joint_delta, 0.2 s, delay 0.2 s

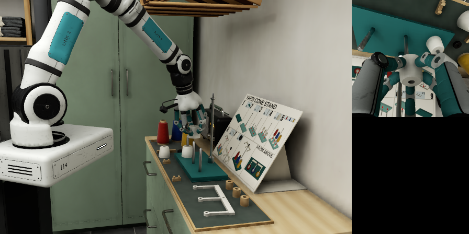R joints -58 18 112 -1 33 -24, 359 466 159, 16 24 -96, 12 96 26, 37, tips 0 -25 146, 25 -8 147, 16 21 146, -16 22 146, -23 -8 145. Torso joints 661. Base. Camera 691 -740 463, -31 93 -20, 95 32 1

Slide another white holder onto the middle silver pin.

R507498510504494476485t500516492i477506487m487483489r515482488l518506490 B500500500
